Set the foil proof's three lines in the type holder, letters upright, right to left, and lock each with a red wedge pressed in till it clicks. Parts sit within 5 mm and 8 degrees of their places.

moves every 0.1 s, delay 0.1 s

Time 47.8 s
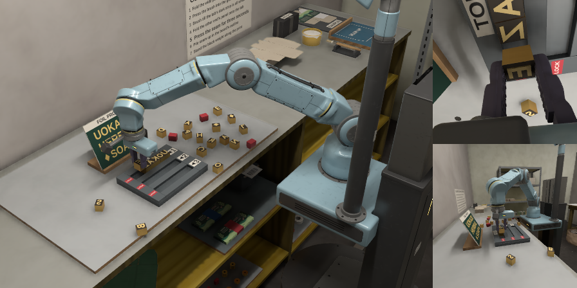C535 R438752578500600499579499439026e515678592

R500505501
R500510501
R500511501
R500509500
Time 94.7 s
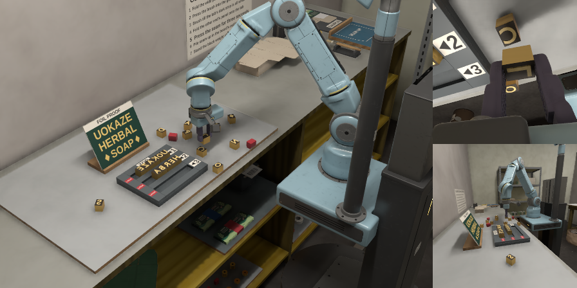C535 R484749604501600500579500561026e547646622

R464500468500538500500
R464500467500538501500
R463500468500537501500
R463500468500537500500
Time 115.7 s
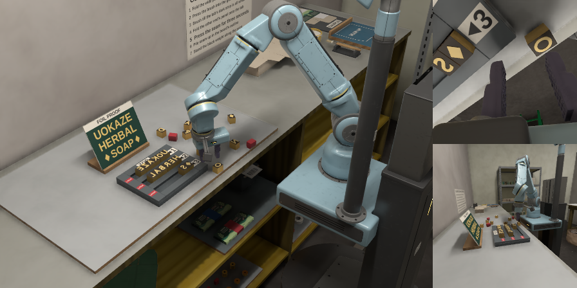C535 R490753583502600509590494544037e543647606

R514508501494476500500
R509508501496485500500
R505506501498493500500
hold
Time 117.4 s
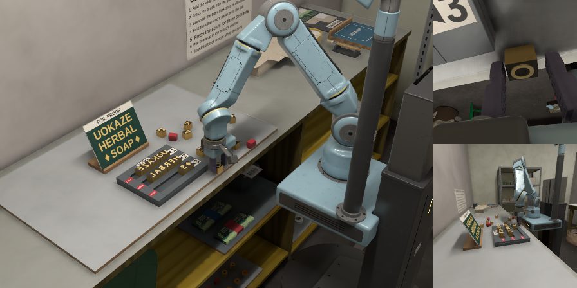C535 R497762584501600500566499575035e541649612

hold
hold
hold
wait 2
R500488500
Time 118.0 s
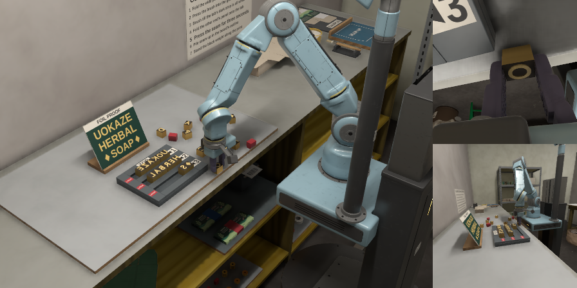C535 R497762584501600500566499575026e541649612

R500476500
R499472499500498500500
R497475499500495500500e513492506
R493482497500488500500
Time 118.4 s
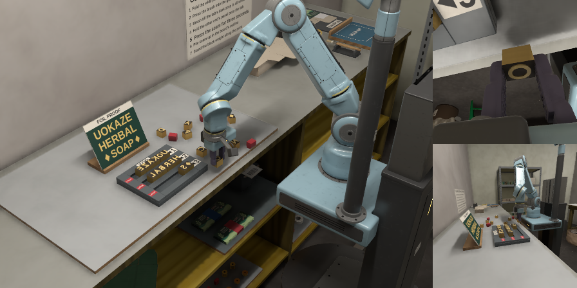C535 R497754584500600500565500576026e546646613

R489489495500479500500
R484496492500470500500
R481499492500464500500
R479501491500461500500
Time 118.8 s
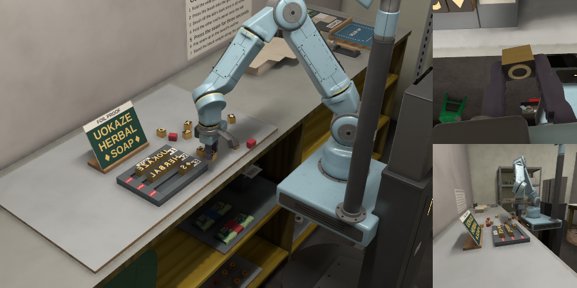C535 R491749581500600500533500594026e543648617

R479500490500461500500
R479500490500461500500
R479500490500460500500
R479501491500460500500e481519507
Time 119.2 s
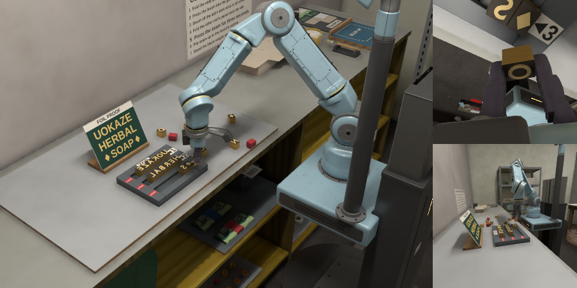C535 R483749577501600500482500598026e537653618

R480502491500461500500
R483504492500467500500
R487504493500474501500
R491503496500483501500
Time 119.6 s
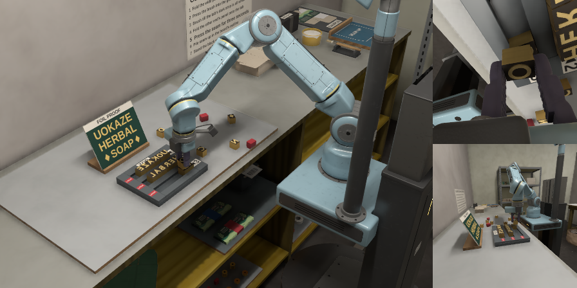C535 R475750573501600501432500574026e529661620

R495503498500491500500
hold
hold
hold
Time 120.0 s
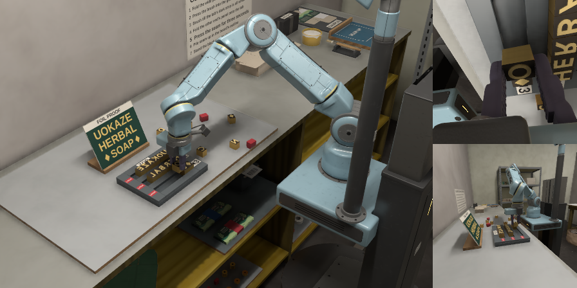C535 R472752572501600501421500561026e527663620

R501505501
R501510501500500501500
R501511501
R500508500
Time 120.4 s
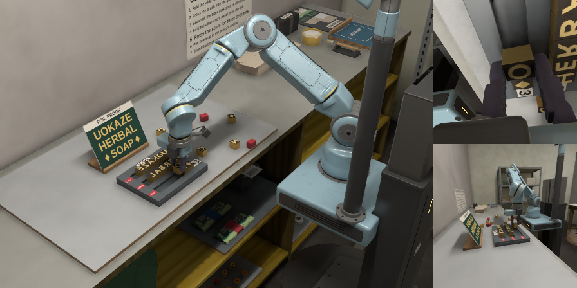C535 R472754572500600501421500561026e526664620

R500508501
R501508501
R501506501
R500503500
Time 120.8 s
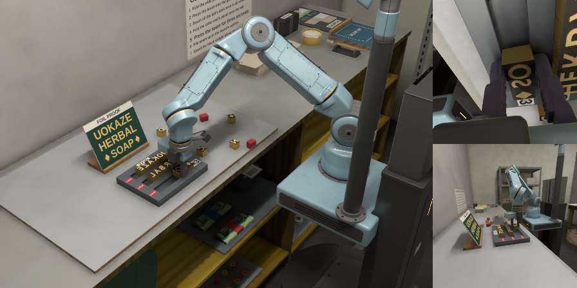C535 R473757573500600500421500561026e525665620

R500501500
R500500500
hold
hold
R500500500500500500510
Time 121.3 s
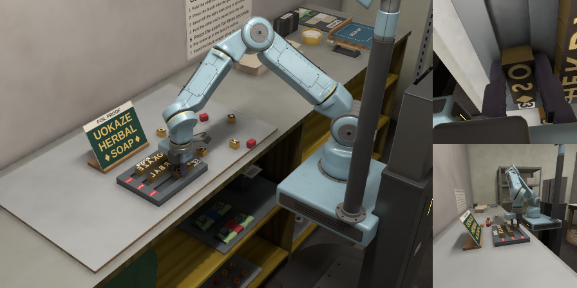C535 R473759573500600501421499561026e525666620

R500500500500500500506
hold
hold
hold
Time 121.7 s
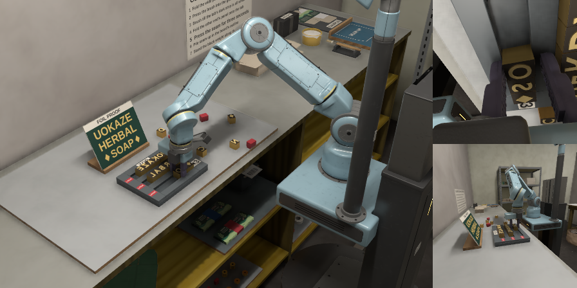C535 R473759573500600501421499561032e525666620

hold
R501494500
R501489500
R501487503500502500500
R500488509500505500505
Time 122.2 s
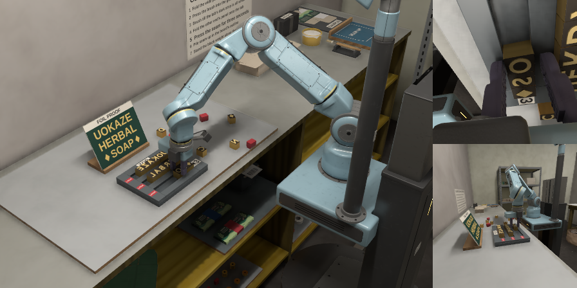C535 R473755573500600500421499561032e527664620

R499491522500511500500
R500495534500517500500e510494519
R500499547500523500500
R499500555499527500500
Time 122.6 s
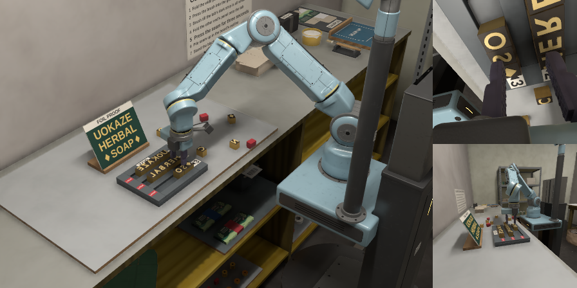C535 R473752581500600501432499573037e530661625

R499500558499529500500
R499500559500530500500
R500500560500530500500
R500500559500530500500
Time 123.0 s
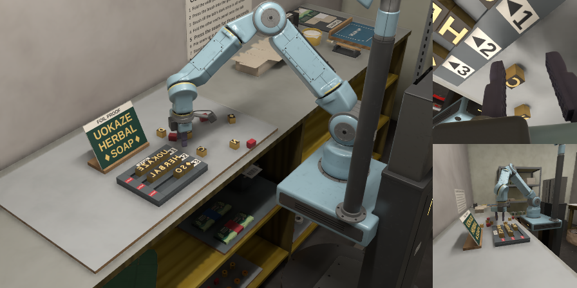C535 R472752609500600500474500597037e538658637

R500502558500530500500
R499505556500528499500
R499507548500524499500e503508518
R500508538500519500500e502508515
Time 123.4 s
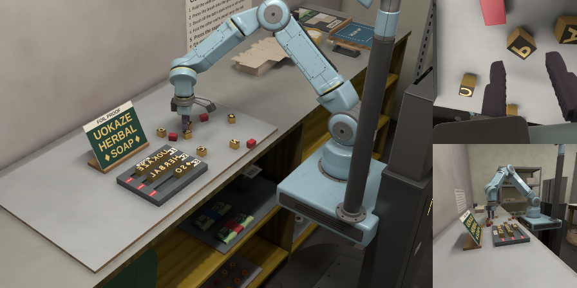C535 R472753631500600500513500599037e540659643

R500507523501512500500e501505509
R500506512501506500500e499504505
R500503504500502500500e499502502
hold
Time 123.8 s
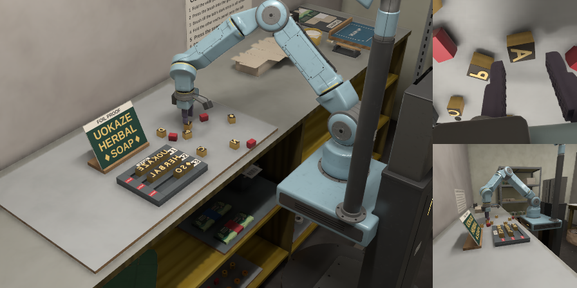C535 R472756643500600500533500594037e541662648

hold
hold
R500500500
R500503500
R500509500
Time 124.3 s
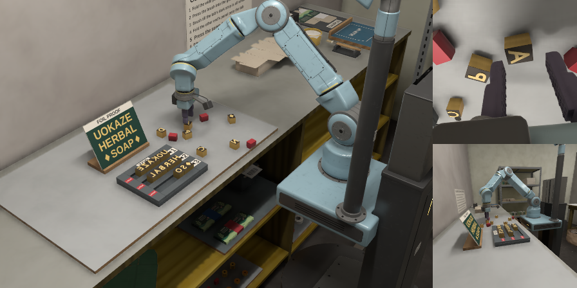C535 R472756643500600500533500594037e541662648

R500513499
R500514499
R500511500
hold
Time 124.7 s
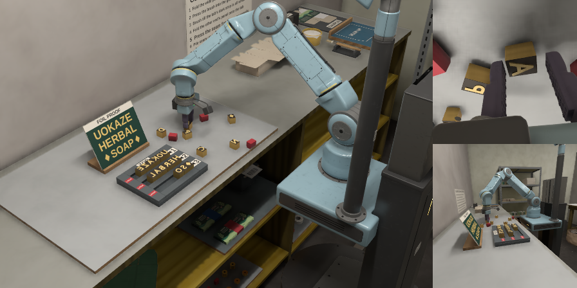C535 R472762643500600500533500594037e539664648

hold
R500499500500500500463
R500500500
hold
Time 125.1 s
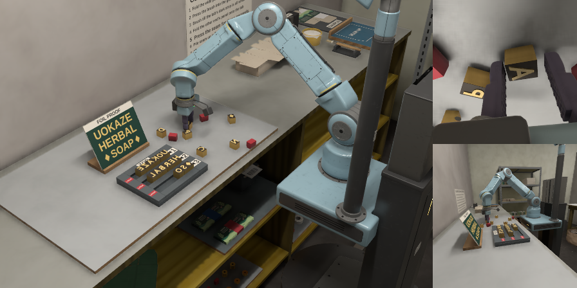C535 R472762643500600500533500594027e538665649

hold
hold
hold
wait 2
R500488500
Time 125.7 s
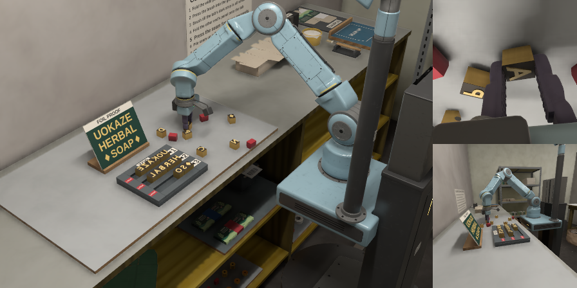C535 R472762643500600500533500594026e538665649

R500476499
R500471497500499500500
R499474493500497500500
R499482483500492500500
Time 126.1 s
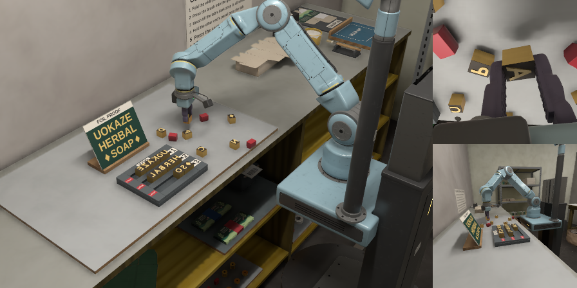C535 R472753642500600500532500595026e541661647

R499490471500486500500
R498496459500481500500
R497498451500477500500
R497500446500475500500e490501485
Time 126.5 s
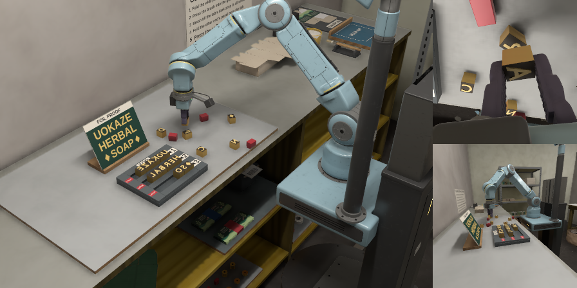C535 R471749628500600500509500600026e541658642

R497500446500475500500e489502485
R498500446500474500500e487503482
R498500445500474500500e486504480
R498500446500475500500e486505480
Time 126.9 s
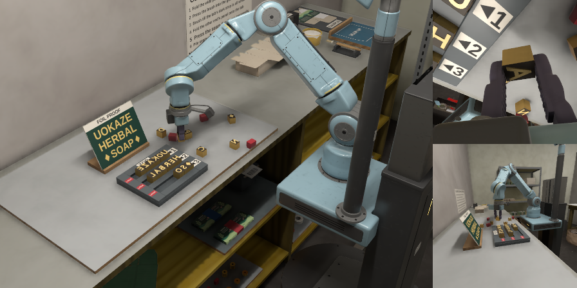C535 R470749605500600500470500596026e536659635

R497499446500475500500
R497500447500475500500
R497502449500475500500
R498504456500479501500
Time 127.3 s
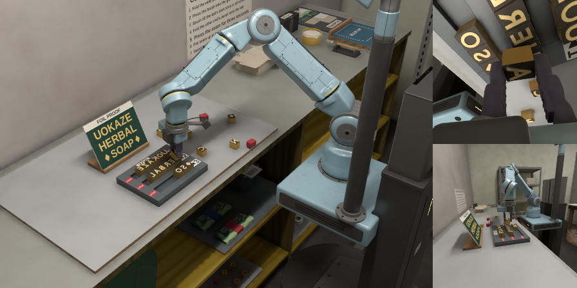C535 R469749581501600500437500577026e530661625

R499504466500484501500
R499503479500490500500
R499503488500495500500
R500502496499498500500
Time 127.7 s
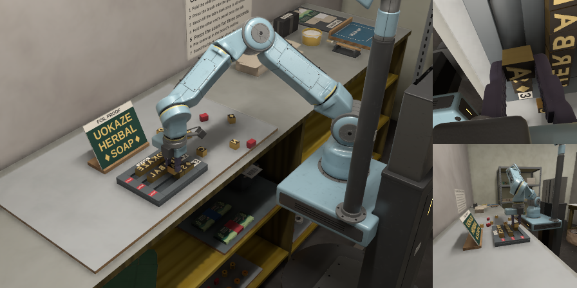C535 R469751568500600501422500562026e525665617

hold
R500499501500500500500
hold
R500500500
R500505501
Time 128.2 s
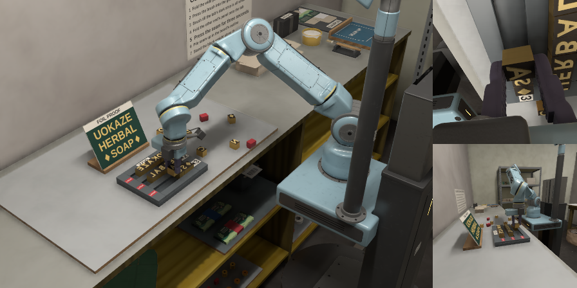C535 R469751568500600500421500561026e524665617

R501511501501500500500
R501511500
R500508500
R500507501
